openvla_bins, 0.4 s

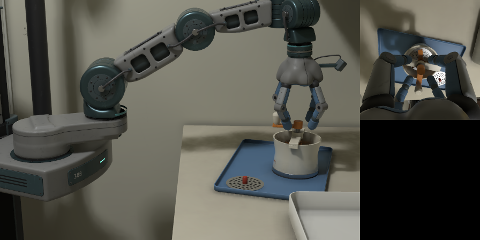R 292 -1 1462, 5 96 29, -78 22 -59, 60, tips 0 -39 157, 39 0 157, 0 40 157, -39 0 157. Camera 564, 0 -96 -29

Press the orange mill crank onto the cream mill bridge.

128 128 128 128 128 128 96 128 128 128 128 128 128 128 128 128 128 128 128
